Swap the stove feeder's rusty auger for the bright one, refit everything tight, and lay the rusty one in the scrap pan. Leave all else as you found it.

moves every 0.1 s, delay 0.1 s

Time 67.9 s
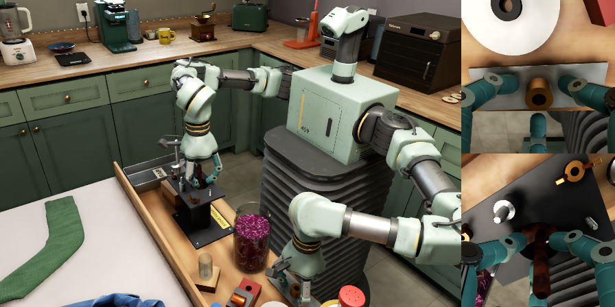C533 R478642437500600500546500589026t500479647i519510646m482510646e467593506 L538677378500600501411499546046t500531647i526485646m473484647e606613358

hold
L500499501
hold
Rt500504500i497499500m503499500
R500498502t500505500i496498500m504498500 L501499501
Rt500505500i496498500 L501500501
Rt500505500i496498500m504498500
R501498502t500505500i496498500m504498500
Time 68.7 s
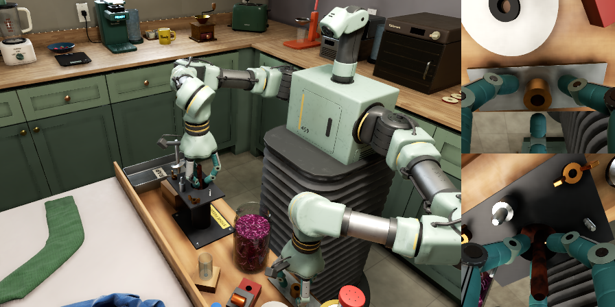C533 R477642437500600500546500589018t500484647i515509647m485509646e467593506 L538678378500600501411499546046t500531647i526485646m473484647e606613358

Rt500505500i496498500m504498500 L501499501
Rt500505500i496498500m504497500
Rt500501500i495497500m504497500
Rt500502499i498499499m501499499
Rt500508496i491495495m508496495
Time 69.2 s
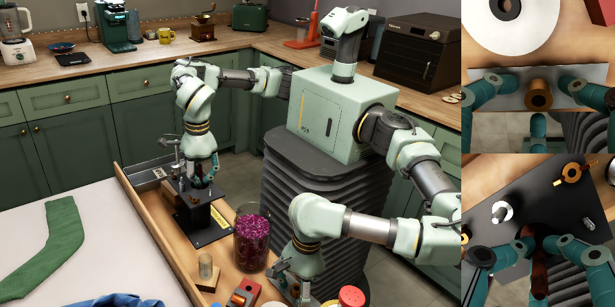C533 R478641437500600500546500589010t500488648i512507648m489506647e467593506 L539678378500600501411499546046t500531647i526485646m473484647e606613358

Rt500514492i485491489m515492490
Rt500518490i480488486m520489487
R501498501
R501492501t500516491m519489487
R501484500
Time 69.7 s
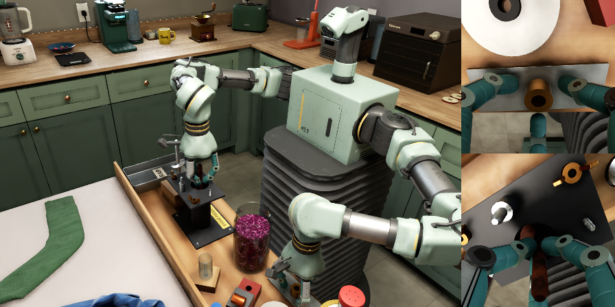C533 R478642437500600500546500589007t500490646i510506646m490506646e467593506 L539678378500600501411499546046t500531647i526485646m473484647e606613358

R500470500
R501457501
R501446501
R501441502 L501497502
R500440502 L501490502
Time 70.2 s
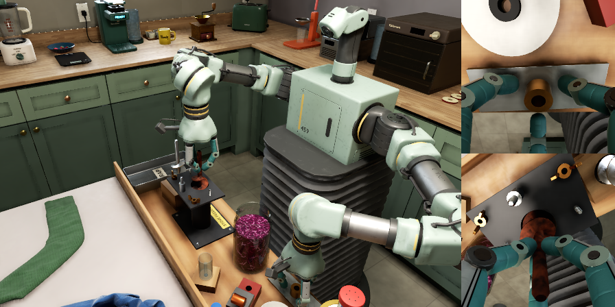C533 R478628437500600500546500589007t500490646i510506646m490506646e470583506 L539678378500600501411499546046t500531647i526485646m473484647e606613358

R500440502 L500481502
R497441503500501500500e524464493 L500466501
R492443506500502500500 L500453501
R477457515500505500500 L500442501
R461474524500508500500 L500437502
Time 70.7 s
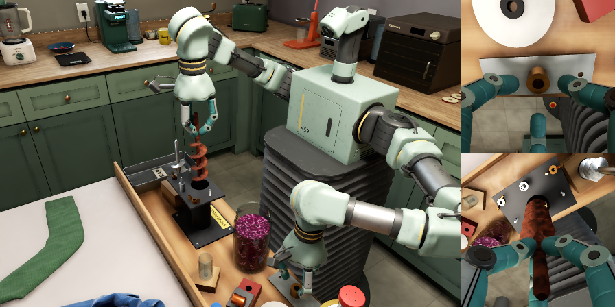C533 R475599438500600500547500588007t500490646i510506646m490506646e481562505 L539665378499600501411499546046t500531647i526485646m473484647e606606358

R448489531500511500500 L500436503
R443496534500512501500 L500436503
R445498537500512501500 L500436502
R449498539500513501500 L500436503500499501500
R453498543500513500500 L495441509502497505500
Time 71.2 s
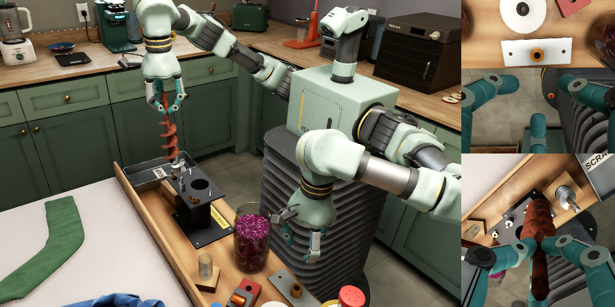C533 R454595450500600500561500580007t500490646i510506646m490506646e479561512 L538638378499600501411499546046t500531647i526485646m473484647e605594359

R456498547500513500500 L489449516505495510500
R459499551500513501500 L483462521507493514500
R463500554500513501500 L481475524508491516500
R467508553501513500500 L480486525509490517500
R470518550500512500500 L480492525509490517500
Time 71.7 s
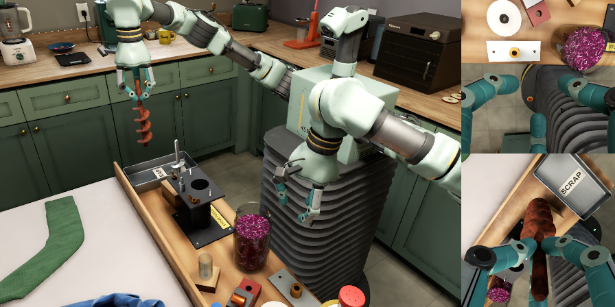C533 R433595472500600500576500565007t500490646i510506646m490506646e475562524 L532617385483598507409482538046t500531647i526485646m473484647e604587361

R477535539500510500500e479528534 L480495525509491517500
R485549527500507501500 L479496525509491518500
R493557514 L479496526509491518500
R499556506 L480496525509491518500
R502545501500500500500 L482497523508491516500
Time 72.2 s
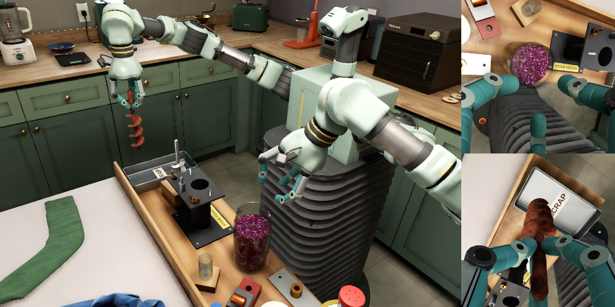C533 R423615488500600500584500554007t500490646i510506646m490506646e465577543 L520614398453586517415450517046t500531647i526485646m473484647e603597359

R503532500 L485497519507492513500
R502517500 L491498513505495509500
hold
hold
R502497501
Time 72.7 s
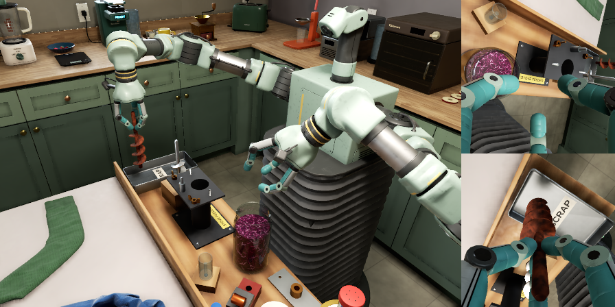C533 R423628488500600500584500554007t500490646i510506646m490506646e463584545 L515614405438577519423437505046t500531647i526485646m473484647e602601358

hold
hold
hold
hold
R502497500 L502499500
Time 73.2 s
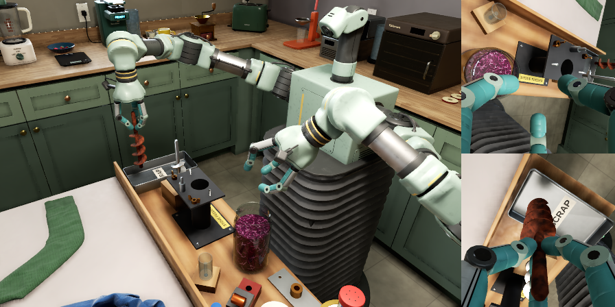C533 R423628488500600500584500554007t500490646i510506646m490506646e463584545 L515614405438576519423436505046t500531647i526485646m473484647e602601358

hold
hold
hold
hold
R501507501
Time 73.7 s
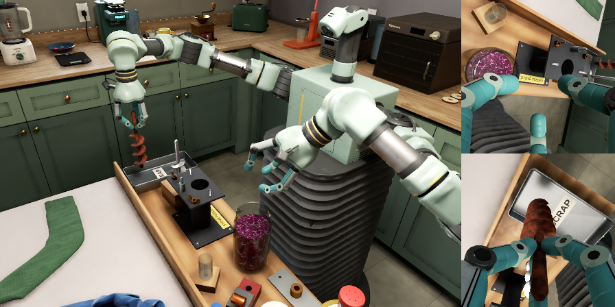C533 R423627488500600500584500554007t500490646i510506646m490506646e463583545 L515614404438576519423436505046t500531647i526485646m473484647e602601358

R501517501500501500500
R500528502
R501531502499502501500
R507528505497501505500m520490487
R515520510494501510500 L501498501
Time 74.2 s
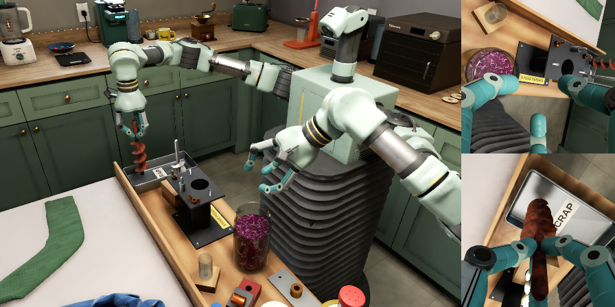C533 R423638488499600500585501552007t500490646i510506646m490506646e461591549 L515614404438576519423437505046t500531647i526485646m473484647e602601358

R523511514490500514500
R526505517488500517500
R527506517488500518500
R526508517488500519500
R526511516488500518500
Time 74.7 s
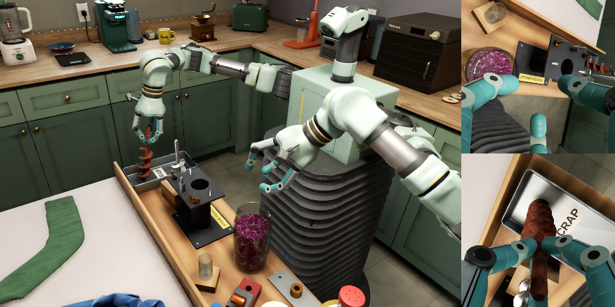C533 R433643494474595484581530550006t500490646i510506646m490506646e465601573 L515613405438576519423436506046t500531647i526485646m473484647e602601358

R526514516489500518500
R525519515491500515500
R524522514492500512500
R521525512t500515492i481488486
R519527511
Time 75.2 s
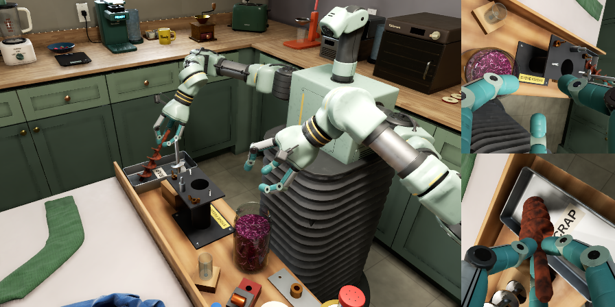C533 R443651501452582470570557543006t500490646i511506646m490507646e472610589 L515614405438576519423437506046t500531647i526485646m473484647e602601358

R516529509
R514530508t500513493i479487485m519488486
R511531506
R509531505t500511495m519486486
R506528504
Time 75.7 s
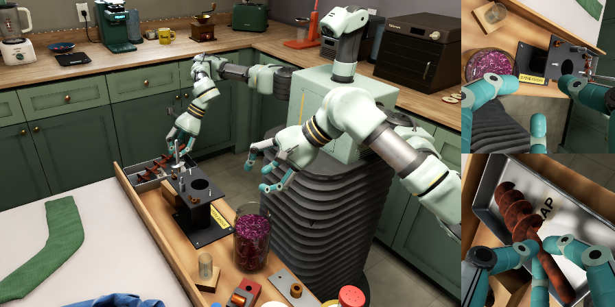C533 R449665504451582470570558542007t500493644i512508647m490509647e474616592 L515614404438576519423436506046t500531647i526485646m473484647e602601358

R504524503t500509496i477486484m521485485
R501514501i476490484m522488484
Rt500509495i481492488m518491488
hold
hold
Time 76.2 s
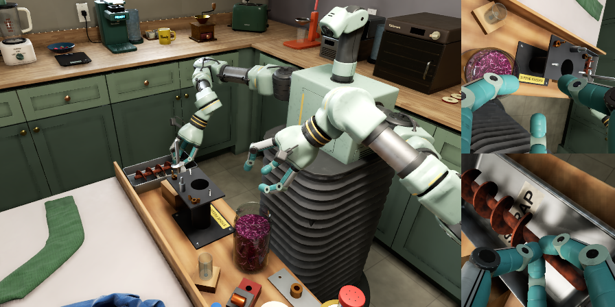C533 R451674505451582470570557542000t500497643i510503646m490504646e475619593 L515614405438576519423436506046t500531647i526485646m473484647e602601358

Rt500508495
hold
hold
R500499500
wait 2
Rt500506496i483493489m516492489
R501498500t500495500i494499495m505498495
Rt500484503i506506500m493505500
Rt500480503i510509501m489508501
Rt500485503i512510502m488509502
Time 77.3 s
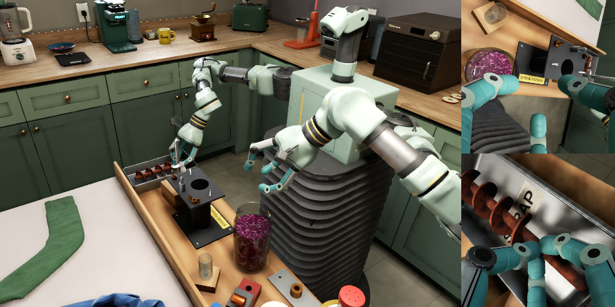C533 R450673505451582470570557542010t500487645i512505644m488506644e474619592 L515614404438576519423437505046t500531647i526485646m473484647e602601358

R501497500i507505502m493505502
R501491500t500497501
R501483500
R501473500t500498501
R501467501t500499500
